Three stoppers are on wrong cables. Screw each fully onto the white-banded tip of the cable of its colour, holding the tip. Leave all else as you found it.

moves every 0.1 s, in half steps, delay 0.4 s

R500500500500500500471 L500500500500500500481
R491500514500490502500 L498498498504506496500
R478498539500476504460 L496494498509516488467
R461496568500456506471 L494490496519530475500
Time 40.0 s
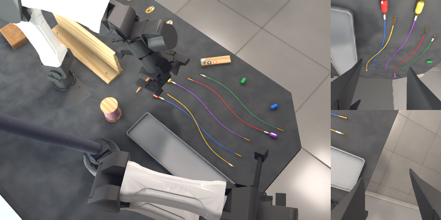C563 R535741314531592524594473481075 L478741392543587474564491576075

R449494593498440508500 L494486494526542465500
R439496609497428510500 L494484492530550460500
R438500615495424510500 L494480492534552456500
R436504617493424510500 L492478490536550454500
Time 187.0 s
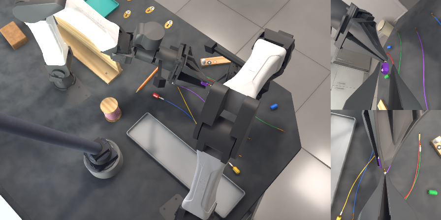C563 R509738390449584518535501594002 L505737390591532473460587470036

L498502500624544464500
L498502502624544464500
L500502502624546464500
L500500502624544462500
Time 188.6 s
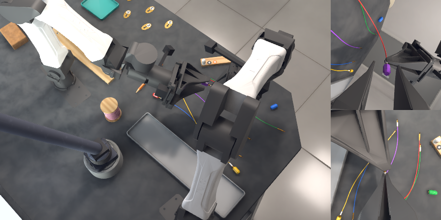C563 R509738390449584518535501594002 L505738390590533472534406499036

hold
hold
L500500500490496502500
L500500500453482514500
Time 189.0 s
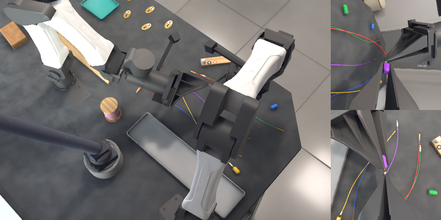C563 R509738390449584518535501594002 L505737390590532472518412455011

L500500502411468528500
L500500502386458536500
L498500500378454538500
L498500498376454538500
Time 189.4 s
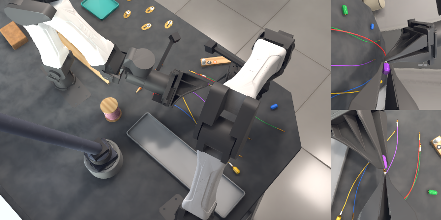C563 R509738390449584518535501594002 L505737390590532472519411459011

L498500498376456538500
L498500498376456538500
L496500498376456538500
L496500498376456540500
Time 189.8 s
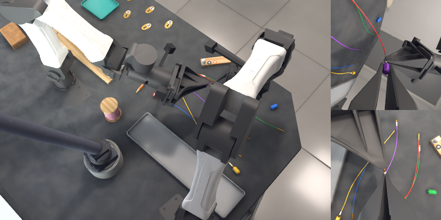C563 R509738390450584518535501594002 L506737390591532472542420544011

L496500498376456540500
L498500500376456540500
L498500500378456540500
L500500500376456538500
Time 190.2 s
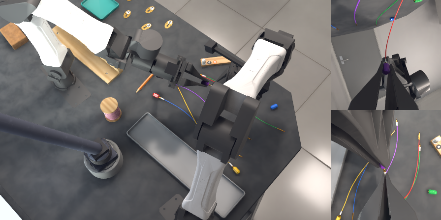C563 R509738390449584518535501594002 L505737389591531472533490594011

L500500500376456538500
L500500500376458538500
L498500500376458538500
L498500500376456536500
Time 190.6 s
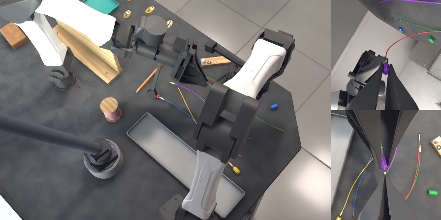C563 R509738390449584518535501594002 L505737389591532473503559581011

L498498500388460534500
L500498500425474522500
L500500500464490510500
hold
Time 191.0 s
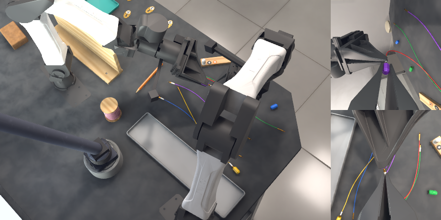C563 R509738390449584518535501594002 L505737390590533473469594511011

hold
L498498498500500500510
L498498498500500500509
hold
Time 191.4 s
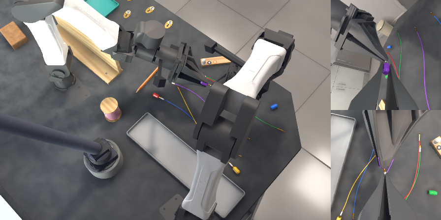C563 R509738390449584518535501594002 L505737390590533473459585466011

hold
L500500500510504496516
L500500498547518486500
L500500496589534472500
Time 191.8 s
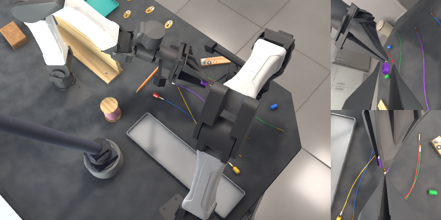C563 R509738390449584518535501594002 L505737390590533473459585466020

L500500498614542464500
L498502498622544462500
L498502500622544464500
L498502500624544464500
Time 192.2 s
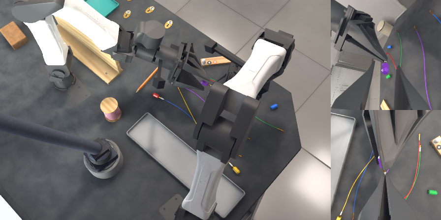C563 R509738390449584518535501594002 L505737390590533472462591484036

L500500502624544462500
L500500502624544462500
L500502502624544462500
L500502502622544464500
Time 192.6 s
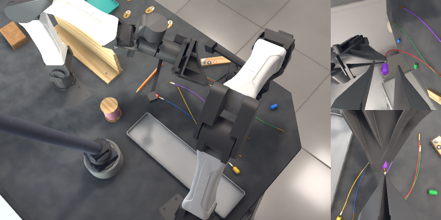C563 R509738390449584518535501594002 L505737389590532472497571570036

L500500502622544462500
L500500502622542462500
L500500504622542462500
L500498504622542462500
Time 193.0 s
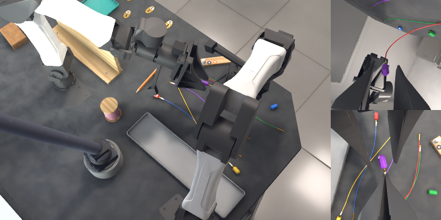C563 R509738390449584518535501594002 L505738389590532471532496595036

L500498502622544462500
L502496504622544460500
L502496502622544460500
L502496502612540464473
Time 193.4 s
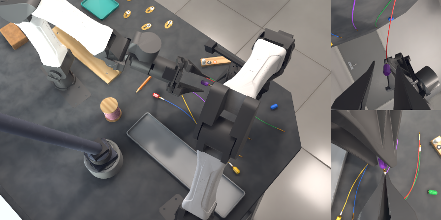C563 R509738390449584518535501594002 L505738390590533471543431558036

L500496502575526476500
L500498500533512488500
L500500500508502496497
hold
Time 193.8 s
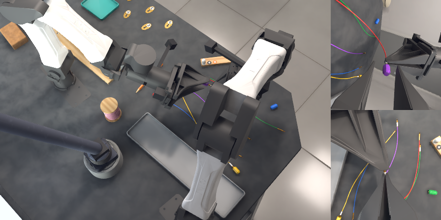C563 R509738390449584518535501594002 L505738390590533472524408469022

L500500502500500500497
L500500502490496502500
L500500500453482514500
L500502502411468528500
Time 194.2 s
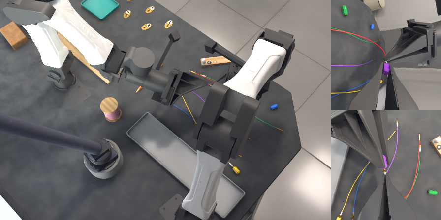C563 R509738390449584518535501594002 L505737390590532471517412455011

L498502502386458538500
L498502498376454540500
L498502498376454540500
L498500498376456538500
